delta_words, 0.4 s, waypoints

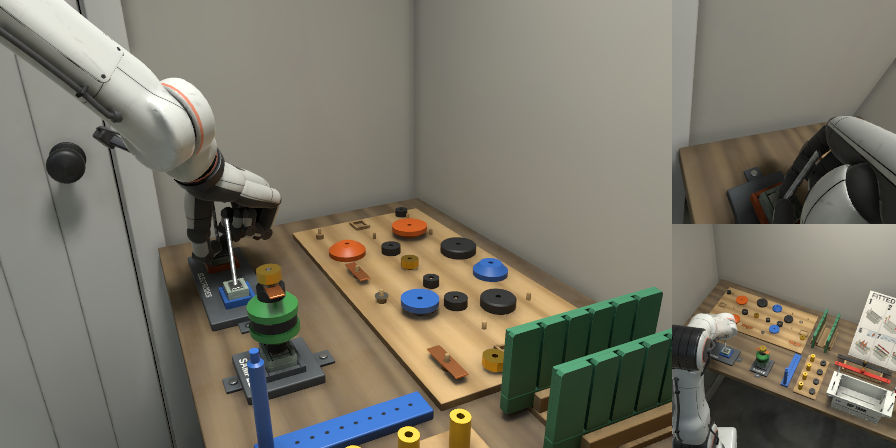R -195 351 759, -18 97 16, 46 -6 88, 0, tips 26 54 150, 27 77 154, 10 64 89, -15 61 79, -32 60 72. Camera 1228, -2 38 93, 100 5 0

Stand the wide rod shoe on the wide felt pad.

R left 1 up 2 tipaway 0t500497500i500503500m500500500r500500500l501500500
